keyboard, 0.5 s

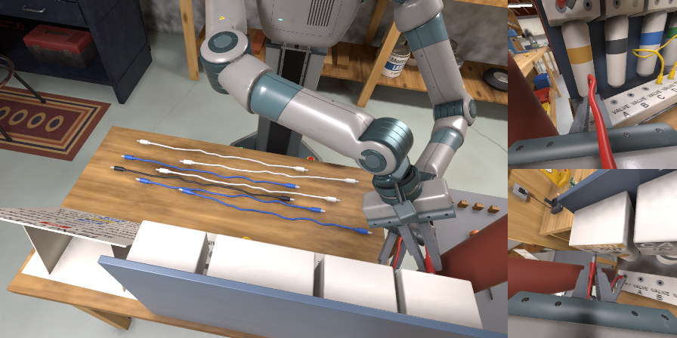R 354 519 185, 53 73 -43, -76 63 13, 14. L 354 708 212, -46 32 -83, -87 0 49, 14. Base. Camera 800, 5 80 59, 100 -6 0

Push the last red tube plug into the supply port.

R> a2 x14 L> a2 r1 w1 x14
